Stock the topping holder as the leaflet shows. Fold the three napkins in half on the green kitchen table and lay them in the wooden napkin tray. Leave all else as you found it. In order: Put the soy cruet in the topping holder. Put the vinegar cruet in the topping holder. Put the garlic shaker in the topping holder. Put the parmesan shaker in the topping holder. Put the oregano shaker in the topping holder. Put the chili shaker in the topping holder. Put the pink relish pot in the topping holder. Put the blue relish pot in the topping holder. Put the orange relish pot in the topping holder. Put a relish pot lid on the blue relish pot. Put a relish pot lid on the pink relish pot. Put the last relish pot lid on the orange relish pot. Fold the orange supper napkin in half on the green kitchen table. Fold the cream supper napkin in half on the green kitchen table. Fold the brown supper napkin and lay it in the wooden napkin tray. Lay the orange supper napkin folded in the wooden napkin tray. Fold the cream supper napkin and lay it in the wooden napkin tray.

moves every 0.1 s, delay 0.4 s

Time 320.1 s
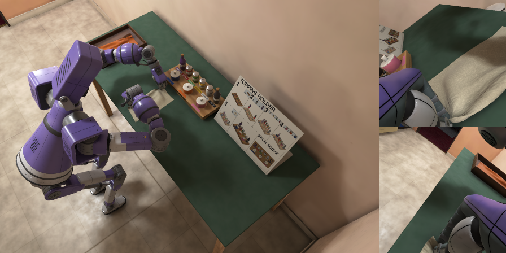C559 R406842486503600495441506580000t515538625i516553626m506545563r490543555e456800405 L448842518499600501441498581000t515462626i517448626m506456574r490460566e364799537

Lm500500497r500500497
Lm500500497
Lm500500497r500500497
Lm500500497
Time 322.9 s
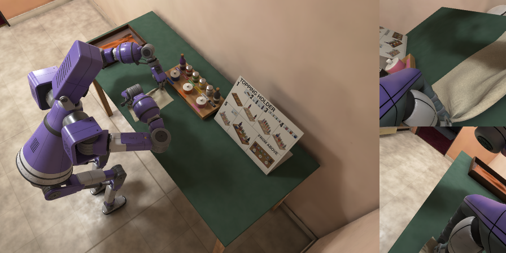C559 R407838485502600498441503581000t515538625i516553626m506545563r490543555e456798404 L449838518501600499440501580000t515460625i517448626m506455563r490457556e364798537

R506479492501500501500 L507479491e507488497
R506478492 L507480490e508486497
R507479491 L508480489
R508478490 L508478489
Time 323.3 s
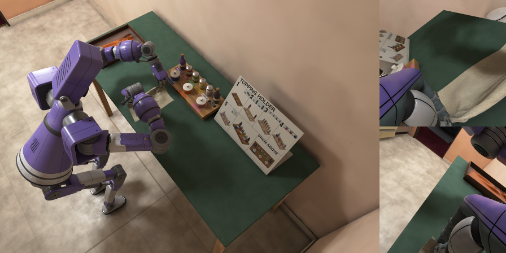C559 R408832484500600500441500581000t515538625i516553626m506545563r490543555e457796401 L450832515501600499440501580000t515460625i517448626m506455563r490457556e366795537

R508477489 L509477488
R509476487 L510477487
R509478487e501486486 L510479486
R509479488 L510479487
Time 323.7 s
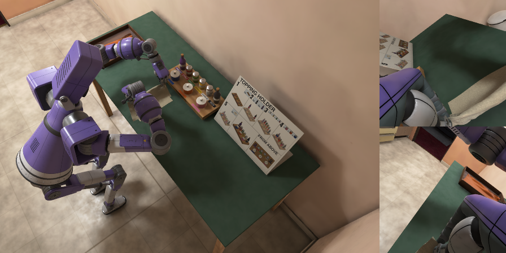C559 R411823480500600501441499581000t515538625i516553626m506545563r490543555e458792397 L453823511501600499441501580000t515460625i517448626m506455563r490457556e370790535

R509480489 L509480487
R508481489 L509482488
R508482489 L509484489
R508483490 L508485489
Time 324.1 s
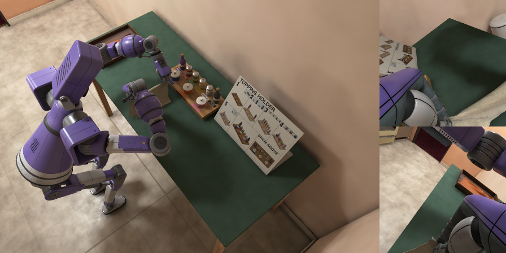C559 R414813475500600501441499581000t515538625i516553626m506545563r490543555e459787392 L457814506501600499440501580000t515460625i517448626m506455563r490457556e374785532

R508484490 L508485489
R507486490 L507486490
R504492494 L505492494
R502497498
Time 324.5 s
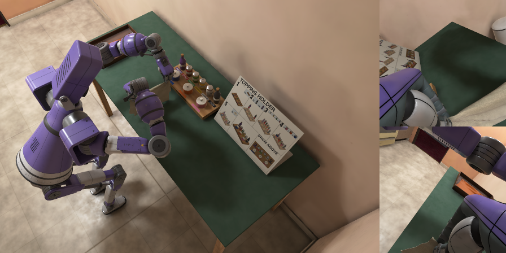C559 R418805470500600501441499581000t515538625i516553626m506545563r490543555e459783387 L461806501501600499440501580000t515460625i517448626m506455563r490457556e379780528

hold
R500500500 L500500500
hold
hold
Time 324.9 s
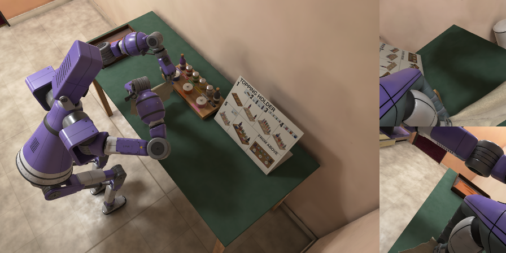C559 R420799466499600501441499581000t515538625i516553626m506545563r490543555e458781384 L464801497501600499440501580000t515460625i517448626m506455563r490457556e383776524

hold
hold
hold
hold
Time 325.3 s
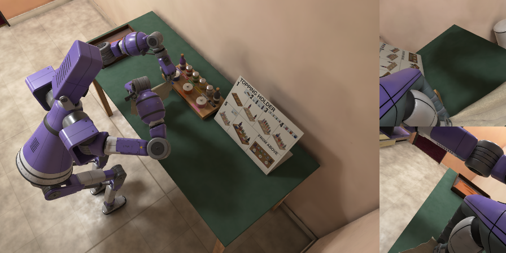C559 R421799466499600501441499581000t515538625i516553626m506545563r490543555e458781384 L464801497501600499440501580000t515460625i517448626m506455563r490457556e383776524

hold
hold
hold
hold
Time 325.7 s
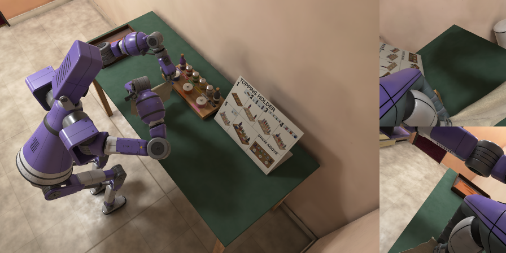C559 R421799466499600501441499581000t515538625i516553626m506545563r490543555e458781384 L464801497501600499440501580000t515460625i517448626m506455563r490457556e383776524

hold
hold
hold
hold
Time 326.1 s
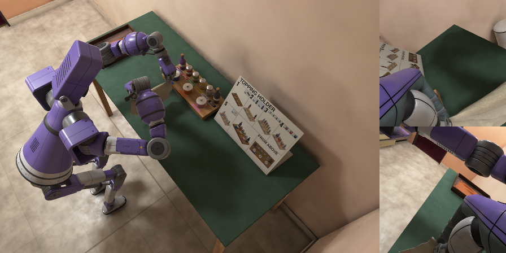C559 R421799466499600501441499581000t515538625i516553626m506545563r490543555e458781384 L464801497501600499440501580000t515460625i517448626m506455563r490457556e383776524

hold
hold
R498506503 L498504502
R497512506 L496507505499500499500
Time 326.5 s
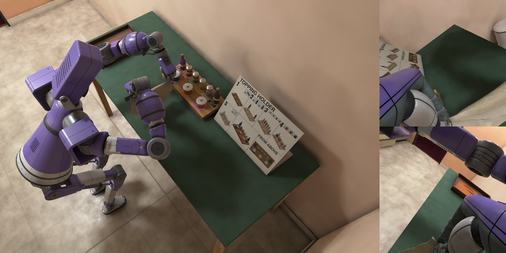C559 R421799466499600501441499581000t515538625i516553626m506545563r490543555e458781384 L464801497501600499440501580000t515460625i517448626m506455563r490457556e383776524

R495514507 L495509507
R495513507 L495508508
R494512508500500499500 L494509507
R494511509 L494508508499500499500e492505509
R493509509499500499500e501499511 L493508509e490504510
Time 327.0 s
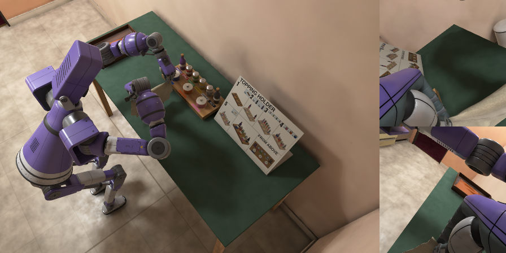C559 R420802468499600501441499581000t515538625i516553626m506545563r490543555e458782385 L463803498502600498440502580000t515460625i517448626m506455563r490457556e382778525

R493508510 L493507510499500499500
R492506511499500499500 L492506511498500499500
R491507512499500499500 L491507512
R491506512499500499500 L491507513498500499500
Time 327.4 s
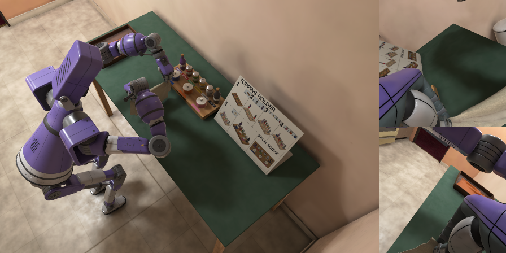C559 R417807471500600500441500581000t515538625i516553626m506545563r490543555e459784388 L460806501503600498440503580000t515460625i517448626m506455563r490457556e378781528

R491506512499500499500 L491506512
R491507512498500499500 L491507512499500499500
R491508512498500499500 L491508512498500499500
R491510512499500498500 L491511513498500499500
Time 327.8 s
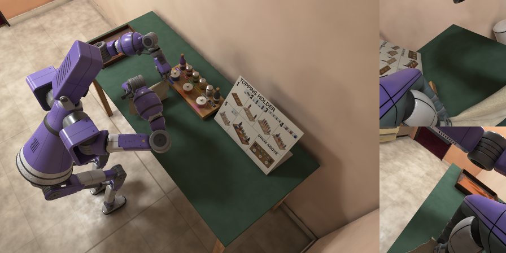C559 R413811477502600498441503581000t515538625i516553626m506545563r490543555e459784396 L456810507504600495440506580000t515460625i517448626m506455563r490457556e373784533

R491511513499500498500 L491512512498500499500
R491513512498500498500 L491513512498500498500
R491515512498500499500 L491515512498501498500
R491517512498500499500 L491517513498500499500
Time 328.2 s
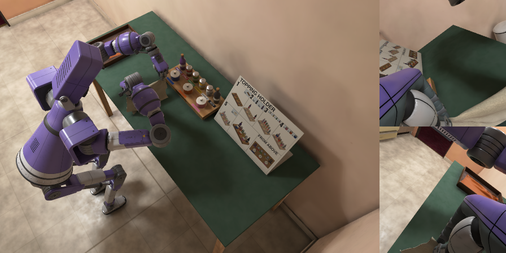C559 R410813481503600496441505580000t515538625i516553626m506545563r490543555e459784402 L453813511505600493441509580000t515460625i517448626m506455563r490457556e369787536

R491517512498500498500e496502517 L491517512498500499500
R491516512 L491517512498500499500
R492515511499500499500 L492516511
R493515510499500499500 L493516510499500499500
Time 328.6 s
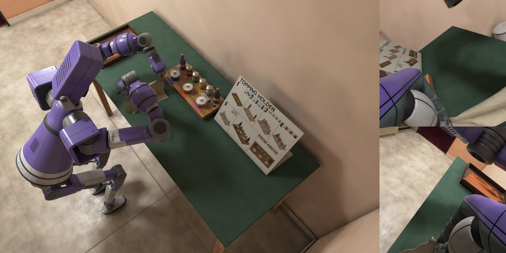C559 R406820487506600492441510580000t515538625i516553626m506545563r490543555e457787411 L449819517508599490441513580000t515460625i517448626m506455563r490457556e363793539

R493514509499500499500 L493515509499500499500
R493514509 L493514509499500499500e490504504
R493514509499500499500 L493514508499500499500
R494513508 L494514509499500499500
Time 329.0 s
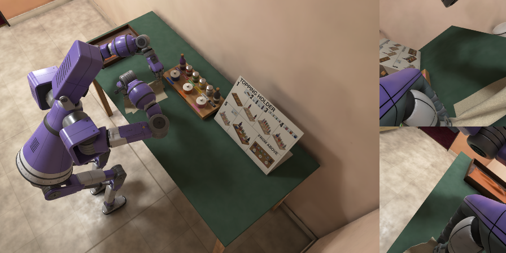C559 R403826491508599490441512580000t515538625i516553626m506545563r490543555e456788416 L446825521509599488441515580000t515460625i517448626m506455563r490457556e360796540

R494513508 L494514509
R494513508 L494514508
R494513508500500499500 L494514507499500500500
R494513507499500499500 L495514507
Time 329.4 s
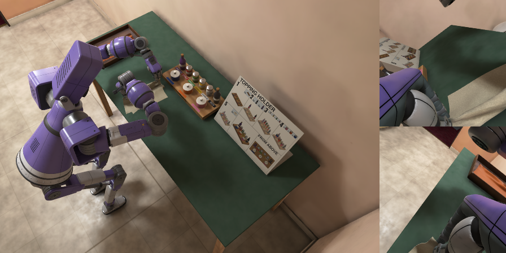C559 R400832495509599489441515580000t515538625i516553626m506545563r490543555e454790421 L443832525511598486442517579000t515460625i517448626m506455563r490457556e356799542

R495512506 L495513507
L497508504
R499502501
hold
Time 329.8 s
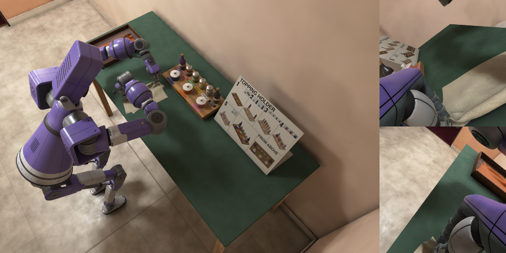C559 R398837498510599488441515579000t515538625i516553626m506545563r490543555e452793425 L441837528511598485442519579000t515460625i517448626m506455563r490457556e353802542

hold
Ri502488496 L500500500500500499500
Rt500507497i501494498m500500502r500499502 Lt501494497i501505498m500501503r500501502
Rt500496499i499506500m500499507r500498506 Lt500507499i499492500m500501506r500501505
Rt500489499i499516500m500499507r500496507 Lt500515500i498483500m500502508r500500507
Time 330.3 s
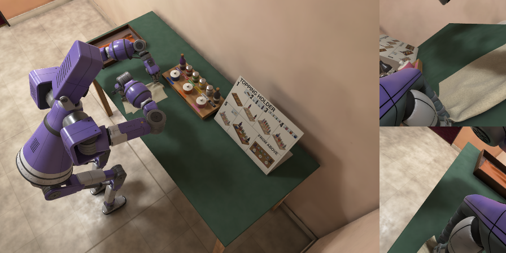C559 R397840499510599488441516579000t515538625i516553626m506545563r490543555e451795427 L440840529511598485442519579000t515460625i517448626m506455563r490457556e352803542

Rt500487500i499516500m500500506r500498507 Lt500516500i498482500m500500506r500500507
Rt500490500m500501504r500500505 Lt500511500r500501505
Rt500496500i499503499m500500502 Lt500504500i500495500m500500502r500502504
Ri499500500m500500502 Li500499500m500500502
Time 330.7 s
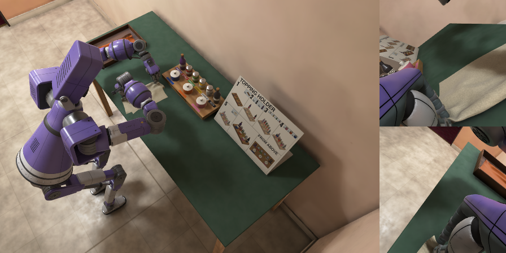C559 R397840499510599488441516579000t515537624i516554626m507544567r490541559e451795427 L440840529512598485442519579000t515463624i516445625m506456567r490458559e352804542

Lm500500502
Rm500500502 Lm500500502
hold
hold
R498499503502500502500 L501500497502500502500
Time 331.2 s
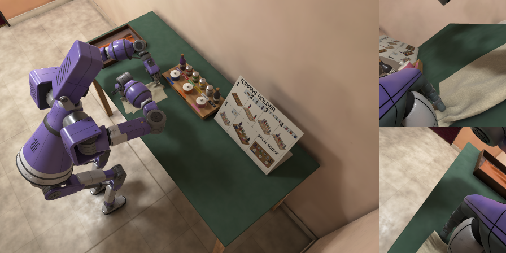C559 R397840499510599488441516579015t515525624i515568626m507544573r490540566e451795427 L440840529512598485442519579019t515477625i515430626m507456573r490460566e352804542

R496498506504500503500 L502500493505500504500
R496498506504500504500 L502499491506500505500
R495499505504500504500 L501499493505500505500
R496500505504500503500e501502497 L501499494505500504500
R497500504504500503500 L502500495505500504500
R498501503504500503500 L502500496504500503500
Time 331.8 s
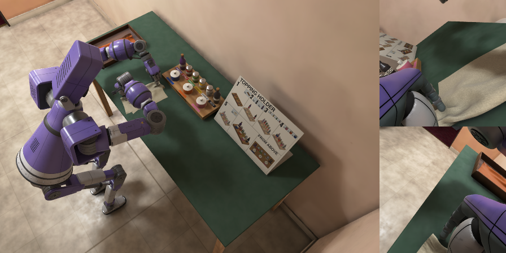C559 R396840501508599490441512580015t515525624i515568626m507544574r490540566e451796427 L440840528509599488441515580018t515477625i515430625m507457574r490460566e353803542

R498503502504500503500 L501502497504500503500
R499505501504500503500 L501504498504500503500
R499506501503500503500 L501504498504500503500
R500506501502500502500 L501503498503500502500
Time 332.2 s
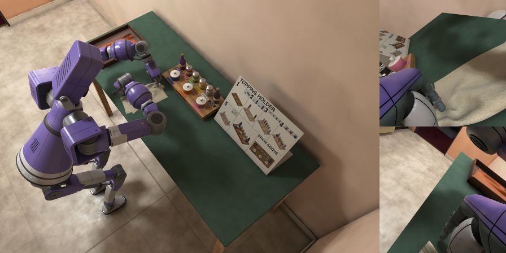C559 R394839503503600496441505580015t515525624i515568626m507544574r490540566e451797426 L440840526503600496441505580018t515477625i515430625m507457574r490460566e355800541

R500505501502500501500 L500502499502500502500
hold
R501502499 L499501502
R502502499 L498501504
